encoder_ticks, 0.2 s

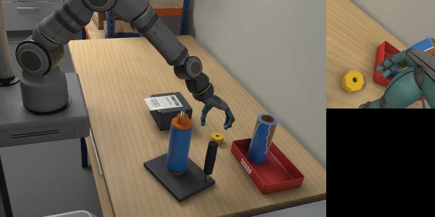R joints 30 35 12 103 130 -9 -134, 551 -163 81, 0 -1 -100, 93 -36 0, 58, tips 12 4 105, 20 75 106, 5 74 105. Torso joints 573. Base. Camera 71 -968 707, 30 79 -54, 95 -30 8
2385,2442,2188,3218,3532,1945,526,58,12,4,105,20,75,106,5,74,105,573,0,0,2048

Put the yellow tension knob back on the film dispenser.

2450,2494,2267,3185,3515,1953,445,58,13,4,105,20,75,106,5,74,105,573,0,0,2048
